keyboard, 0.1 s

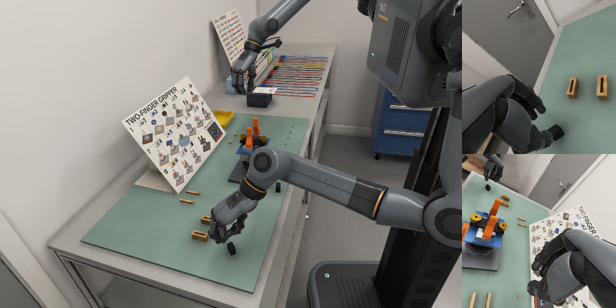R 19 407 1037, 0 100 0, -75 0 -66, 14, tips 17 31 123, 25 62 124, 6 62 124, -13 40 66. L -56 576 506, -3 100 0, 93 3 38, 28, tips 17 -24 124, 26 -69 125, 6 -69 124, -13 -40 67. Base. Camera 660, -5 55 83, 100 9 0

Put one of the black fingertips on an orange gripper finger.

R> x1 L> f5 s1 x1
